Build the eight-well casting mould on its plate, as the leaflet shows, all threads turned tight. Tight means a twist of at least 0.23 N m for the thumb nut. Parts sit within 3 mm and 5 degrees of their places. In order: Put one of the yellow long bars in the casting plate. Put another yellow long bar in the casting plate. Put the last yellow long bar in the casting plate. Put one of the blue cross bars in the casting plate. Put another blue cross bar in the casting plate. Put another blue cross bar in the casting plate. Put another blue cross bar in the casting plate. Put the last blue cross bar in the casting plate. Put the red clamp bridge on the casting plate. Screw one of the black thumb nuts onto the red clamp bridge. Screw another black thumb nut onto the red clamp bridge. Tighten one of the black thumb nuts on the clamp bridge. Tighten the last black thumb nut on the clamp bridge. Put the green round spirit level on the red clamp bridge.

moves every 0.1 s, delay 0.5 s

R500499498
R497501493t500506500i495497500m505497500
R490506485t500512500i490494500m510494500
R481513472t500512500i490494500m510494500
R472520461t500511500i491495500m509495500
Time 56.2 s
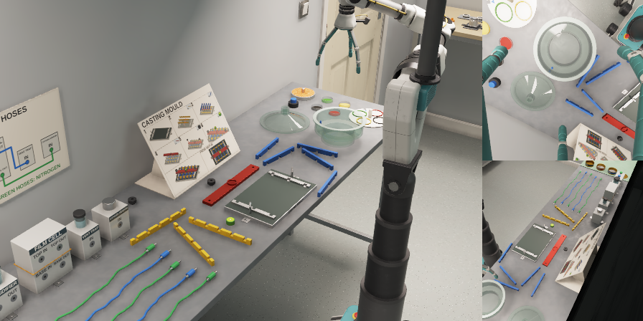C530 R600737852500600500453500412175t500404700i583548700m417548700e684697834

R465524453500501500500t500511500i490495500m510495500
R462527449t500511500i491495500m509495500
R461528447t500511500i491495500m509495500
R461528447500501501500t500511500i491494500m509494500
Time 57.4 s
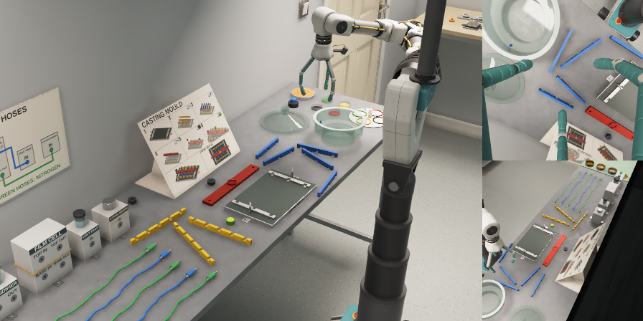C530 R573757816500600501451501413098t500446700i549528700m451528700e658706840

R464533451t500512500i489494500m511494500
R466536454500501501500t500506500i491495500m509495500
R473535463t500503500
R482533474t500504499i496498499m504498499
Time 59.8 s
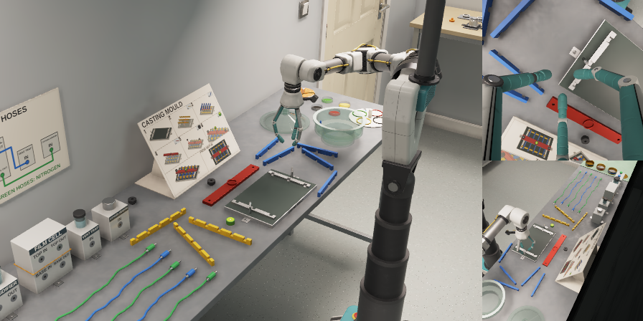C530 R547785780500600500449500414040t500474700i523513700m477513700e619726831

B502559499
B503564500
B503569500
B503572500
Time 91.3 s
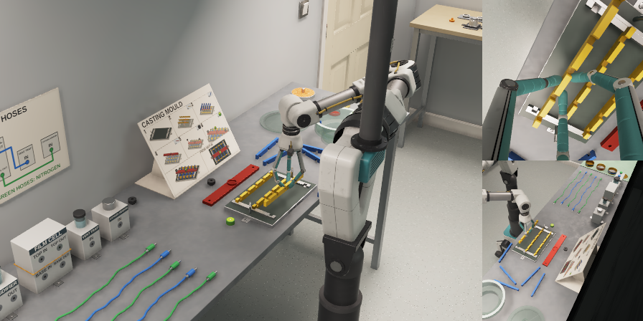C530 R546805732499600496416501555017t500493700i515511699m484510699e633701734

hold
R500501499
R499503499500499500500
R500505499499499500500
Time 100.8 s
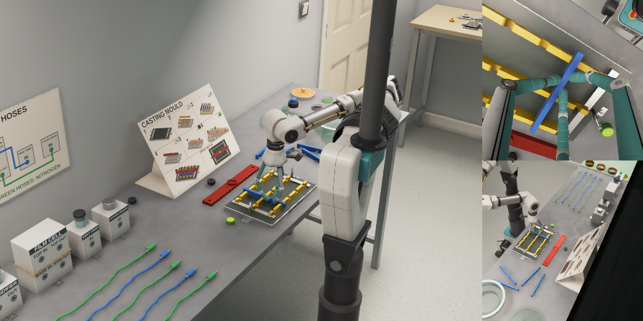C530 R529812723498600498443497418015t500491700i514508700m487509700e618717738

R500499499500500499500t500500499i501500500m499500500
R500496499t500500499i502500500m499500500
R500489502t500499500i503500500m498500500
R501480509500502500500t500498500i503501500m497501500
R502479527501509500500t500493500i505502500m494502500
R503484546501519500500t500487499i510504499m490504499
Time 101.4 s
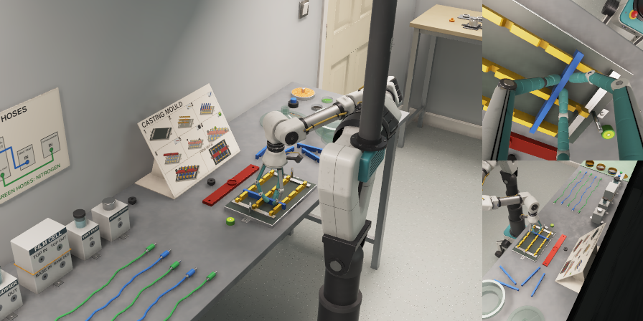C530 R529813723498600498443497418016t500490701i514510700m486510700e618718738

R503492560500532499500
R503496565500541499500i503501500m498501500
R504498567500547499500i497499500m502498500
R504498567500549499500i496498500m503498500
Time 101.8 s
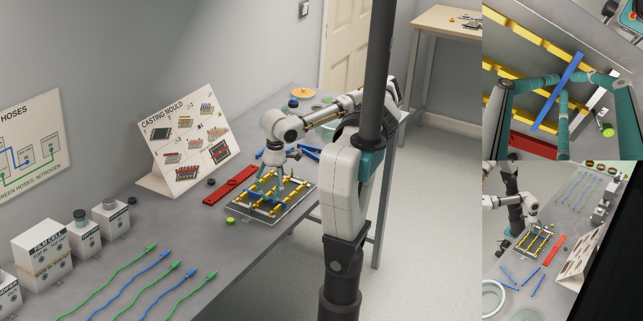C530 R529809724498600498443498418023t500487700i517512700m484512700e619715738

R504498567500550500500
R504498567501550500500m501499500e488504503
R504498567501550499500e483505504
R504498567501549499500e479509504
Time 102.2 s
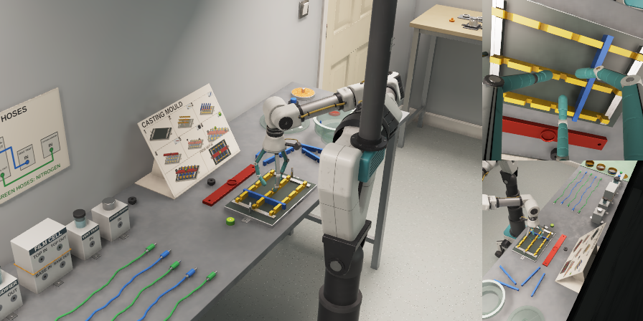C530 R530807744499600499418499443041t500475699i525514700m476514700e620713738

R504498567501549499500e474512504
R504500565501548500500
R504501562501543500500
R504504556501535499500
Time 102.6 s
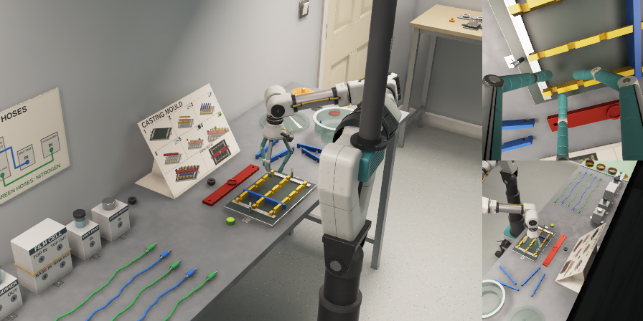C530 R531807766499600499400499497037t500475699i522513699m478512699e616715739

R503506543502523499500
R502508529
R501506514
R502503505
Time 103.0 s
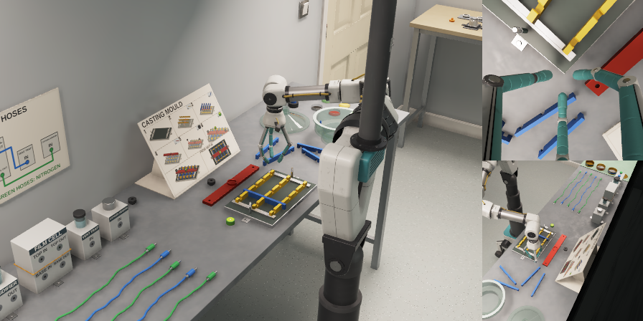C530 R532807789500600499414500550037t500475699i521513699m479512699e607719740

R501500500
hold
hold
hold
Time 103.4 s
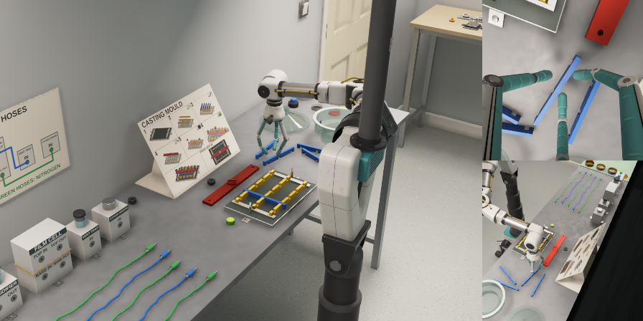C530 R532810804500600499430501571037t500475699i521513699m479512699e599722740

hold
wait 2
R501498497
hold
hold
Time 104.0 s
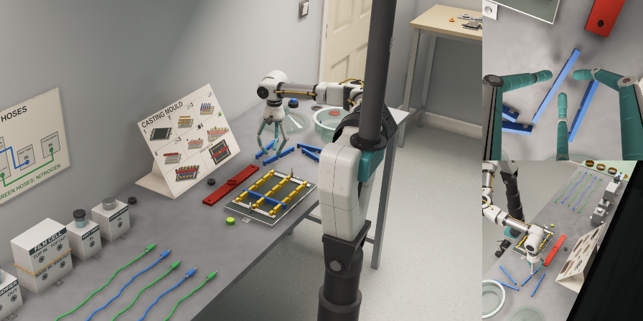C530 R533810805500600500430500571037t500475699i521513699m479512699e598723740

hold
R500498498
hold
R500502498
R500509498
R501515498
R501517499
R501513499
R500507498500500501500
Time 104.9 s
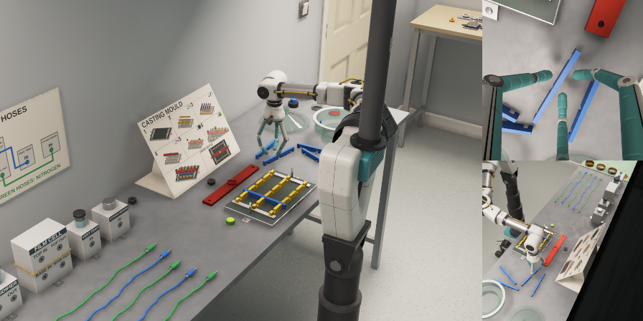C530 R533810805500600500430500571037t500475699i521513699m479512699e599723740

hold
hold
R501498498500500500500
hold
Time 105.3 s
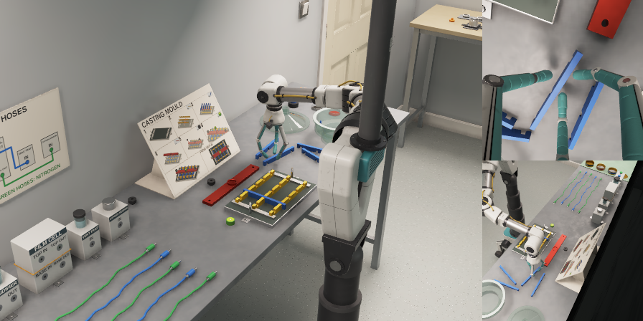C530 R533816805500600500430500571037t500475699i521513699m479512699e597725740

Rt500511501i492495500m508496500
Rt500509501
Rt500511500
Rt500510499
Rm501499500
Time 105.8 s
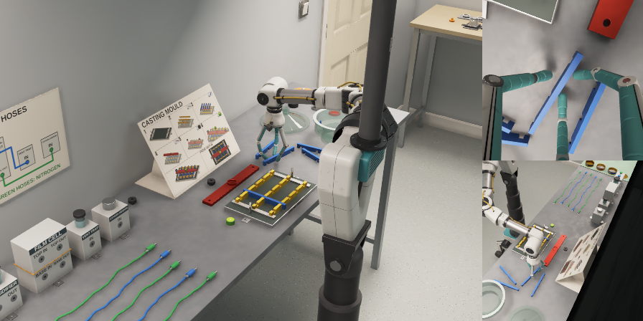C530 R533817805500600500430500571037t500475699i521513699m479512699e597725739

Rt500511499i499499500
Rt500514498i499497500m501496500
Rt500516496i499495499m502494499
Rt500516494i498491499m502490498
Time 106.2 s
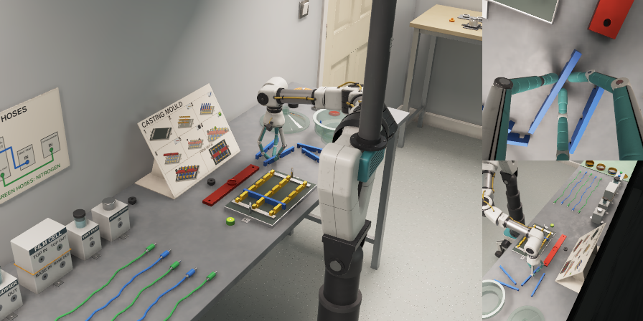C530 R533817805500600500430500571017t500488700i514509700m486509700e597725739

Rt500513494i498487498m503487497
Rt500510494i498484497m503484496
hold
hold
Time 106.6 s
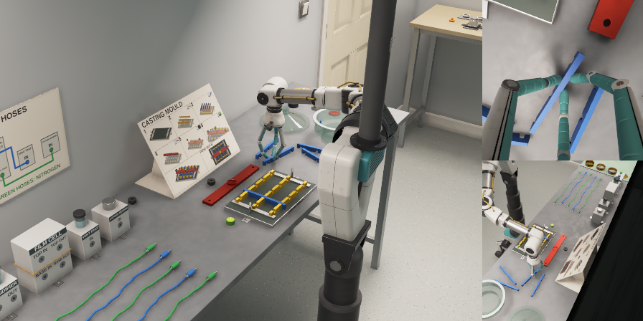C530 R533817804500600500430500571016t500493701i514512700m486511700e597725739

hold
hold
R500487498
R500475496500501500500
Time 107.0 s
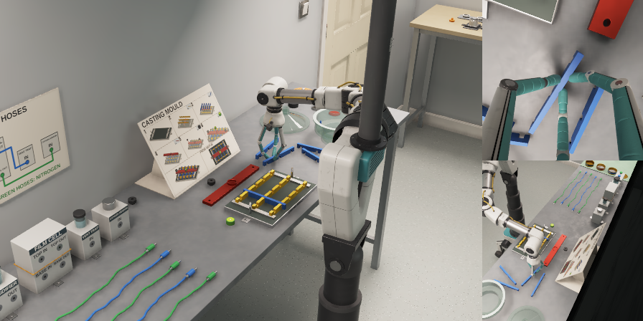C530 R533817805500600500430500571015t500489701i514507700m486507699e597725739

R499460489500505501500
R498453480499511501500
R496455470499520501500
R494462461499527500500
R493474454498531500500
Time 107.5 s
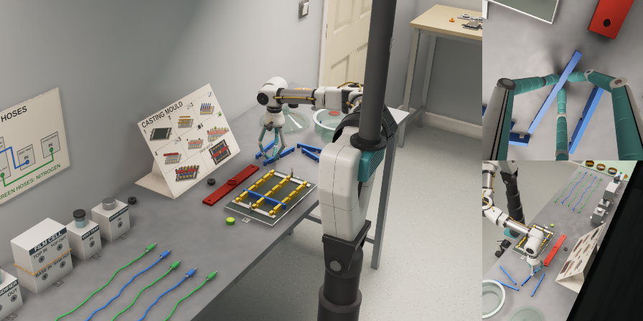C530 R533816804500600500430500571015t500489701i514506699m486506699e598724740

R492483450498533500500
R493490448498533500500e518491498
R492494447498534500500e516491498
R492497447498534500500
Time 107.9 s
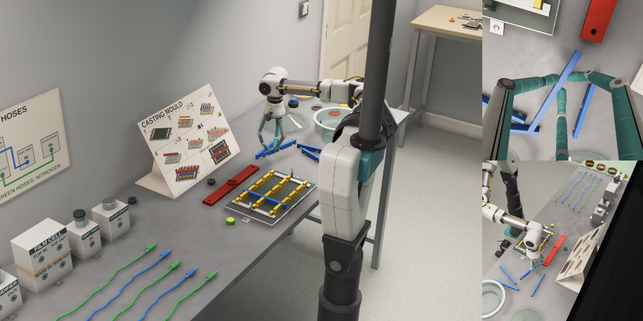C530 R532802798499600499440500580015t500489701i514506699m486506699e605719740

R491498447498534500500
R492500447498534500500
R492501447498534500500
R492503447498534500500
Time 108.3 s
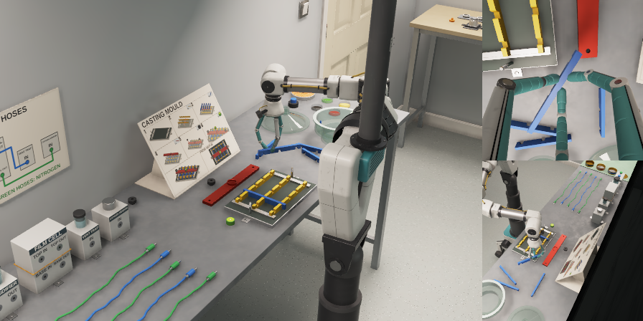C530 R529797783499600499473501596015t500489701i514506699m486506699e612715740

R492506448498533499500
R492513452498530499500
R493519458498526500500
R495523469498517500500
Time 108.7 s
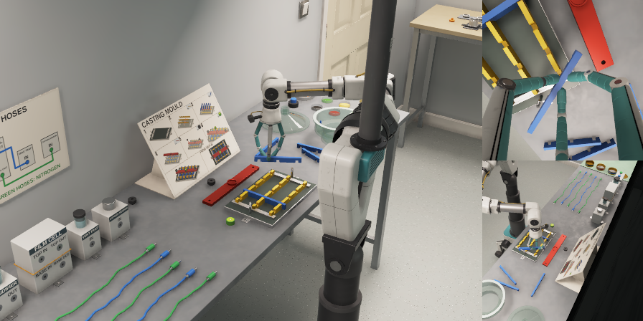C530 R526796765498600498512502599015t500489701i514506699m486506699e616714739

R498522482
R499515491499503500500
hold
hold
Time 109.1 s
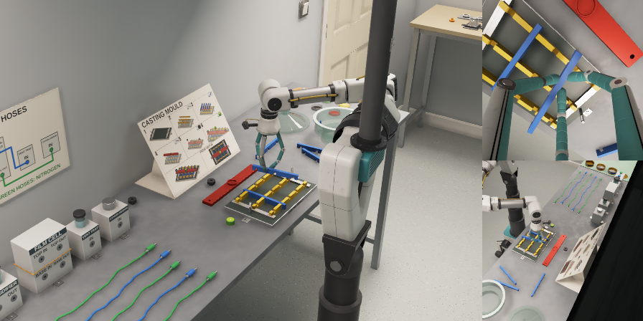C530 R524799749498600497546504589015t500489701i514506699m486506699e616716739

hold
R501499499
hold
hold
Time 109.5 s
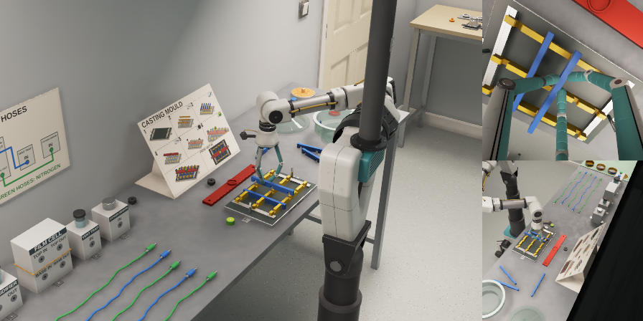C530 R523806743497600496556505583015t500489701i514506699m486506699e615718738

hold
R500499499
hold
hold
hold
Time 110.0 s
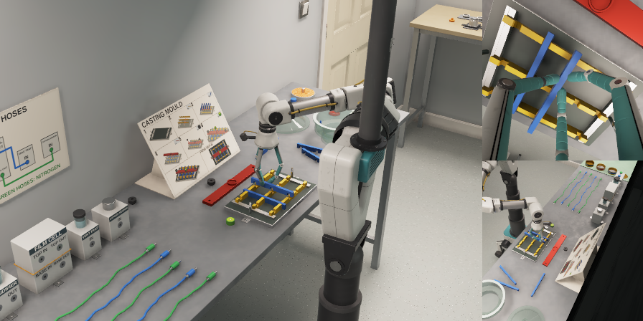C530 R523807743497600495556505583015t500489701i514506699m486506699e615718738

R500501499
R500503499500501500500
R500507499
R500509499
R500510499
R500509499
R500508499
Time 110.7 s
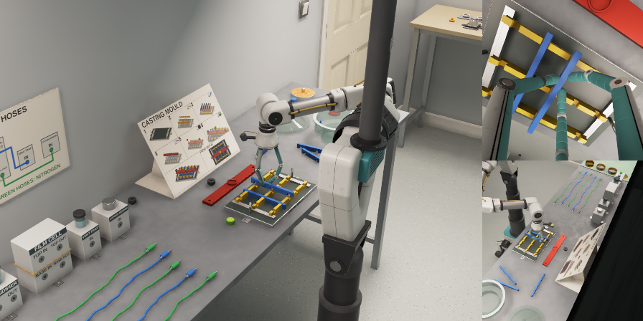C530 R523808744497600496556505583015t500489701i514506699m486506699e615718738

R500506499
hold
hold
hold
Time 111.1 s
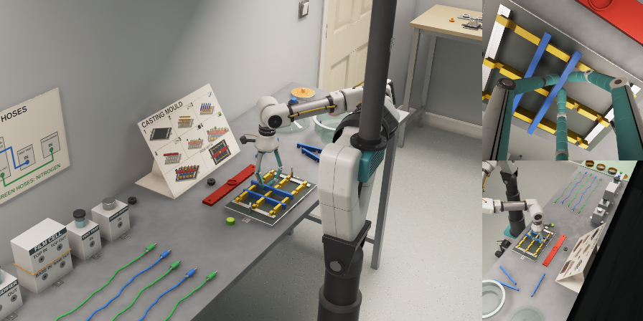C530 R523811744497600495557506582015t500489701i514506699m486506699e614720738

R500499498501500500500t500504499i500501500m500501500
R500498498502500499500t500501500
R500498498503500499500t500499500i501500500
R500496498503500499500t500499500m499499500
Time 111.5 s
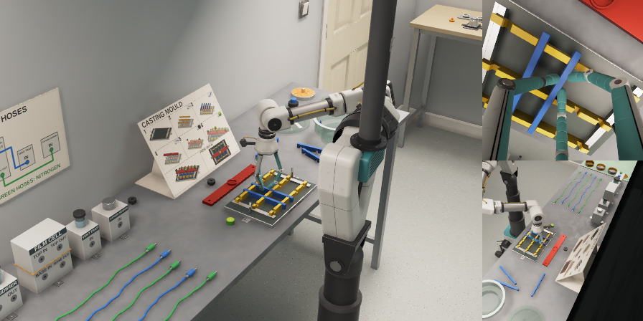C530 R523813744497600495557505582015t500488701i513506699m486506699e614721738

R501486499503500499500t500498500i502499500m498499500
R504475502503500499500t500498500i503500500m497500500
R513465513503500499500t500494499i506503500m495502500
R524462525503499498500t500489499i508506500m492506500
R535469538t500492499i505504500m494505500
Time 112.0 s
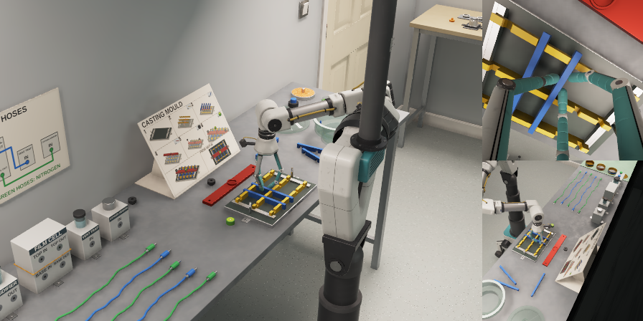C530 R522813744498600497557503582017t500487701i514508700m486508699e614721738

R541478545502498498500i501502500m498502500
R545488550503498499500m502500500
R546493551503497499500
R547496551503497499500m501500500
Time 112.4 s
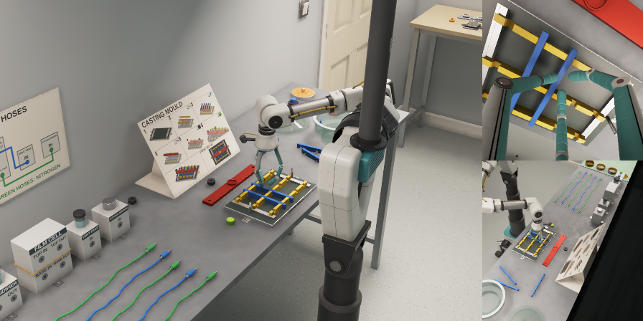C530 R525805746499600501557500582027t500481700i519509700m481509699e617716738

R546497551503497498500
R546498551503497498500
R546499551503497498500
R547499552503497499500
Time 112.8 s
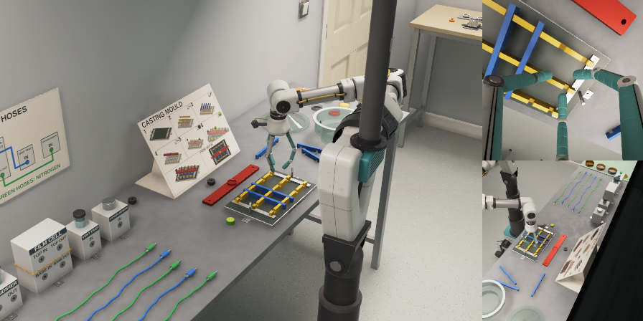C530 R537799762500600503555497584037t500475700i521512700m478512699e626707737

R547498551503497499500
R547498552503498499500
R546500551504498498500
R546503551504498498500
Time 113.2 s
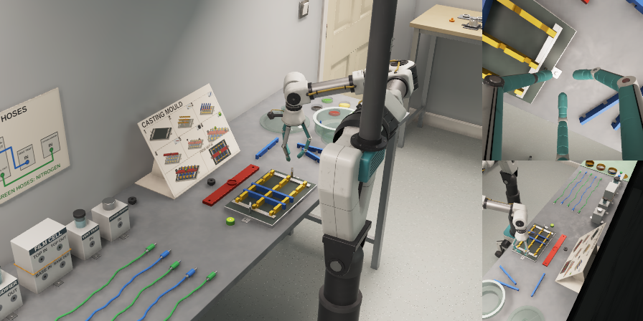C530 R553798779502600506552494585036t500475700i521512700m479512699e632701735

R545508549504497498500
R540517543503497498500
R533525535503498498500
R521529522
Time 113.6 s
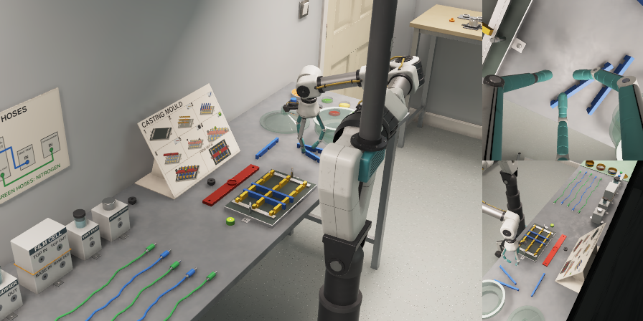C530 R568798797503600509549491587036t500475700i521512700m479512699e634698734

R512525512
R505516503
R502507499
hold
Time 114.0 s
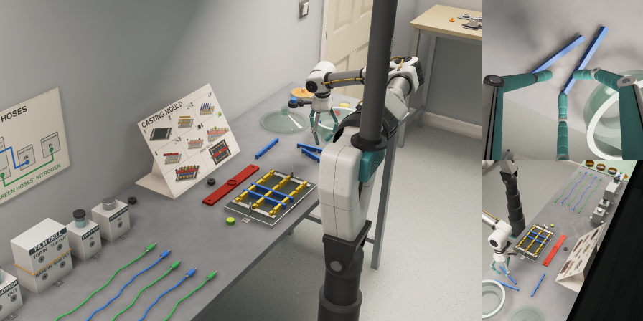C530 R582802814504599512546487588036t500475700i521512700m479512699e632701735

hold
hold
hold
hold
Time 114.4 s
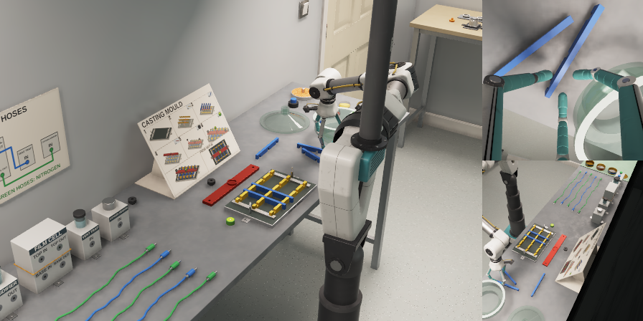C530 R586810819505599514546486588036t500475700i521512700m479512699e630705735

hold
R499497498
hold
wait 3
R501506498
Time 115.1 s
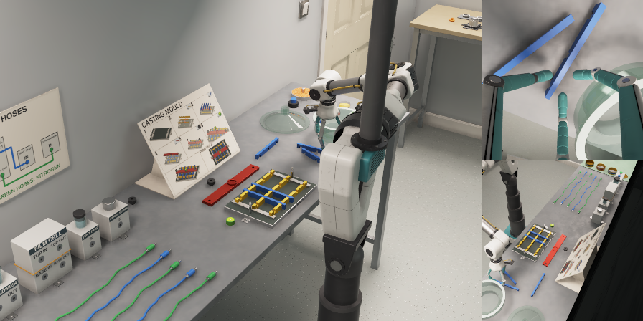C530 R586811819505599514546485588036t500475700i521512700m479512699e630705735

R501513498501500501500
R501517498
R500516498
R501510498
hold
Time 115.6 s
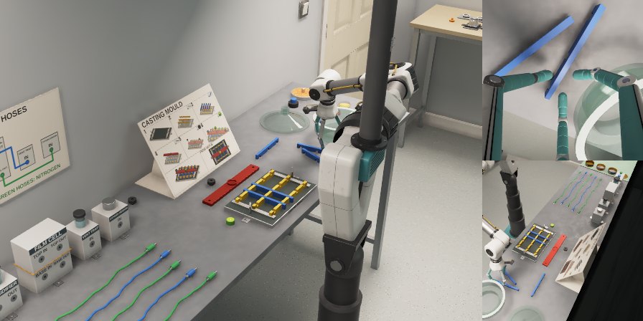C530 R586811819505599514546485588036t500475700i521512700m479512699e630705735

R501500498500500500500
hold
R500498498
hold
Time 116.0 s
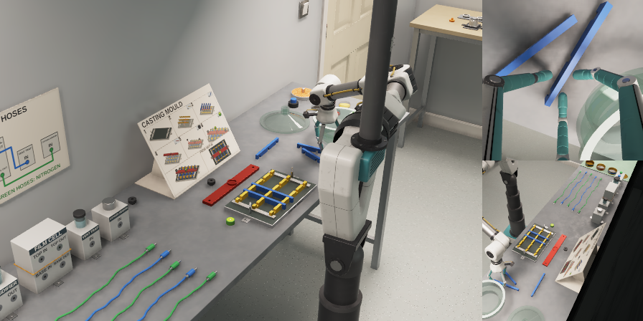C530 R586817819504599515546485588036t500475700i521512700m479512699e629707736

Rt500511501i492495500m508495500
hold
Rt500512500
Rt500509499
Rt500511498
Rt500515496i498498499
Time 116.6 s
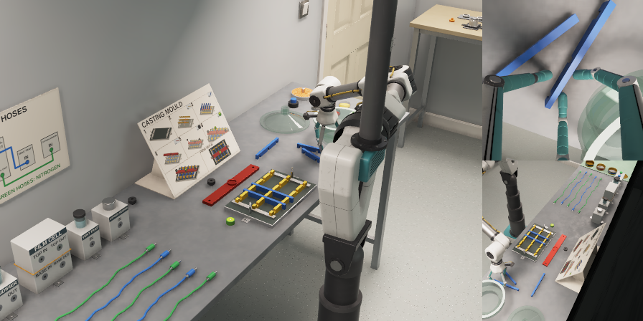C530 R586817819504599514546485588035t500476700i521512700m479512699e629708736

Rt500517495i498496499m501496500
Rt500517494i497493498m501493500
Rt500516493i497488498m502488499
Ri497484497m502485498
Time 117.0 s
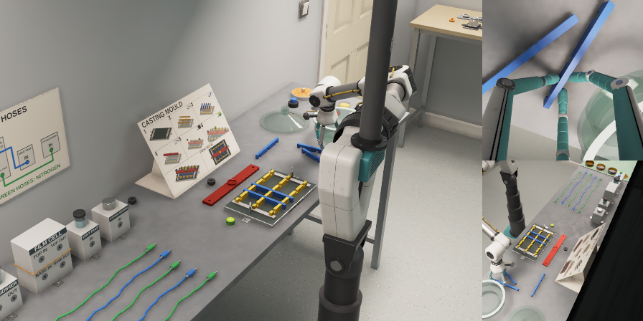C530 R586817819504599514546485588017t500489701i514509700m486509700e629708736

hold
hold
R500485497
R499472495
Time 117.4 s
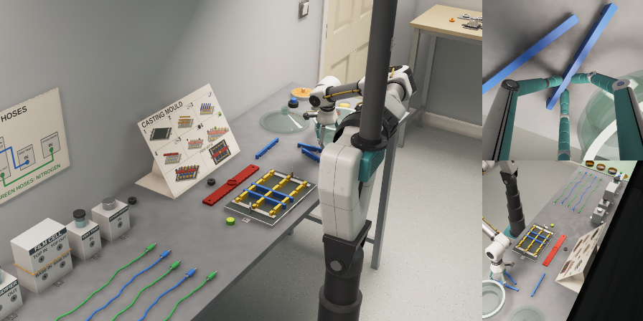C530 R586817819504599514546485588016t500494700i514512700m486512701e629708736

R494455487
R487448475499501500500
R479452460499502500500
R472462448498503501500e517479492
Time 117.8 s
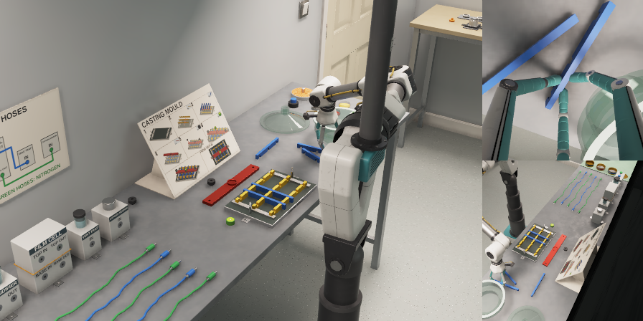C530 R586817819505599514546485588015t500492700i514509700m486509701e629707736

R467477439499503501500
R465487435499504501500
R465495433499504500500
R464497433498504500500
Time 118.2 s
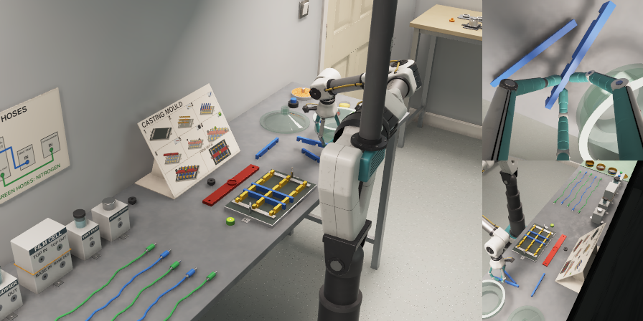C530 R583804815505599514546485587015t500492700i514509700m486509701e634698734

R464499433498503501500
R464499434499503501500
R464499433499503501500
R465501435499503501500
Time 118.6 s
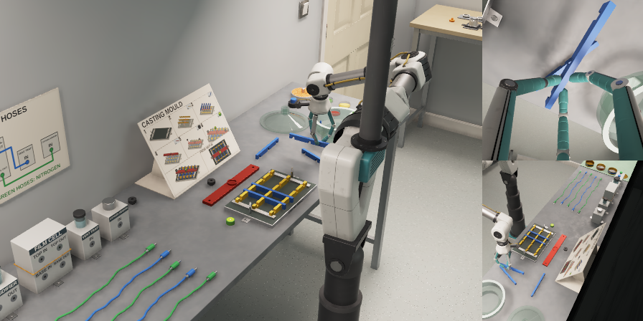C530 R573796795505599514550486586015t500492700i514509700m486509701e639693731

R469511442498503500500
R475521453499503500500
R484528469499502500500
R492527484
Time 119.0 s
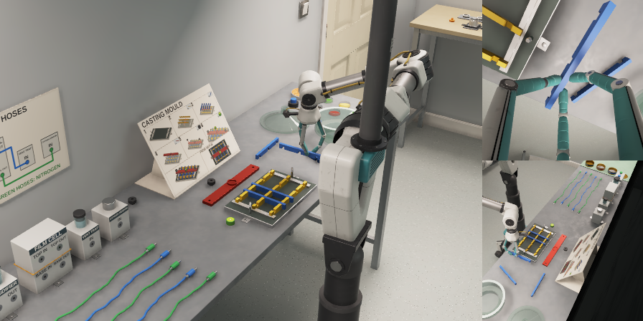C530 R561796774505599512553487584015t500492700i514509700m486509701e638693731

R498519494
hold
hold
hold
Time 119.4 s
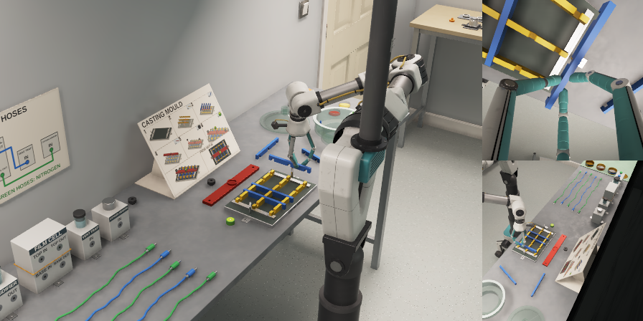C530 R551800756505599511556488582015t500492700i514509700m486509701e633700734

hold
R501501499499500501500
R501504500
R501507500498500500500
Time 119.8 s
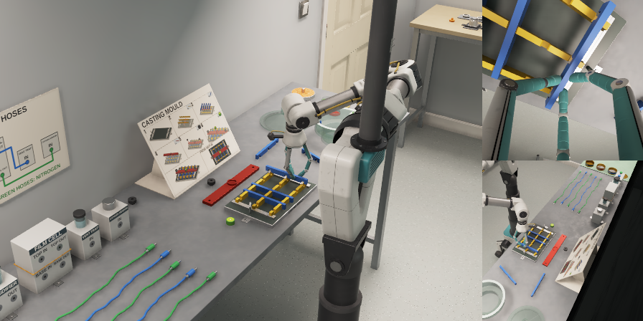C530 R550807753505599511556488582015t500492700i514509700m486509701e632703734

R501509500499500500500
R500510499
R500510498
R500508498
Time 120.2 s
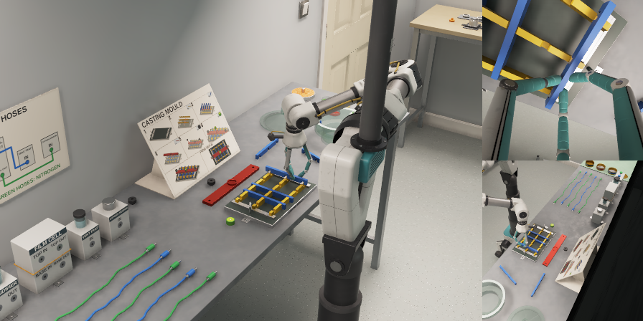C530 R550808753504599510556489582015t500492700i514509700m486509701e632702734

R500506498
hold
hold
hold
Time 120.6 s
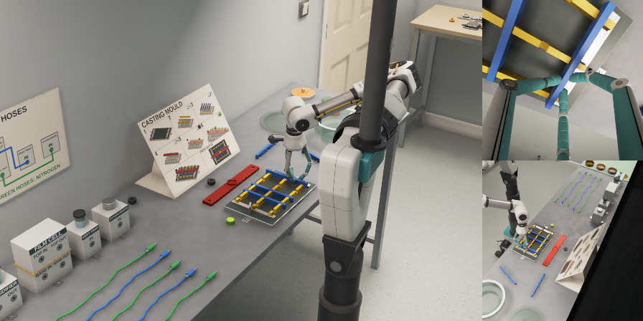C530 R550811754505600509556490582015t500492700i514509700m486509701e631704735

hold
hold
R501499499
R501500499
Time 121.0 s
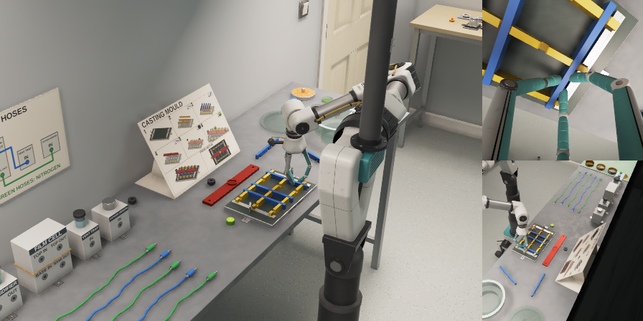C530 R550813753504600509556490582015t500492700i514509700m486509701e631705735

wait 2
Rt500501500i500499500m500499500
R501499499499500500500t500501500i500500501m500500501
Rt500499500i501500500m499501500
R501497499498500501500t500499499i502500499m498501500
R501488499t500499499i502501499m497502500
R501476500498501502500t500498500i503501500m496501500
R505462506498502501500t500489499i507503500m493503499
R511456514498504501500t500487499i509504500m492503499
R522463528498506501500i506502500m495502500
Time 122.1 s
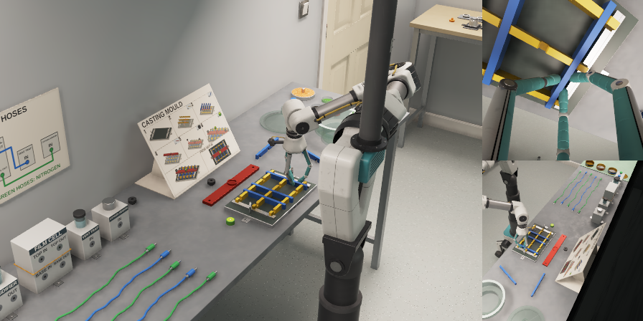C530 R550813754504600508556491582017t500489701i514510700m487510700e631704735

R531476540499508501500t500497500i501500500m500499500
R537488549499510502500i497498500e513484492
R539495552499511501500
R540498554499511501500
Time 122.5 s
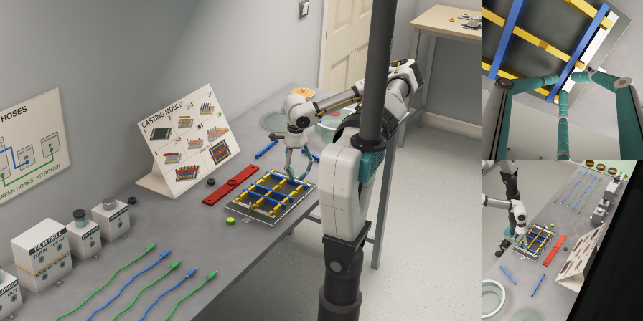C530 R551805755503600506558494582031t500481700i520513700m480512700e634699734

R541501553499511501500
R540504553499511501500
R539510551499511501500
R533518544499509501500
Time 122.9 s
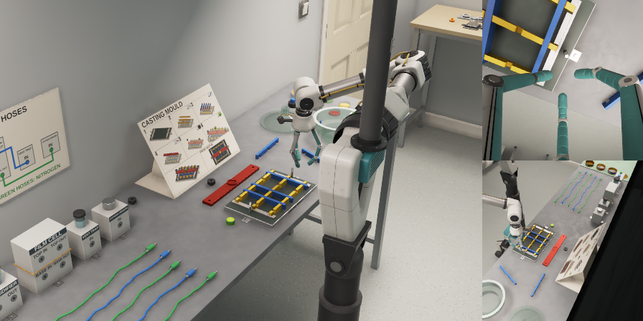C530 R561798768502600504565496576037t500475699i522513700m478512700e639692731

R527526535499508501500
R517528521
R510525510
R503515502
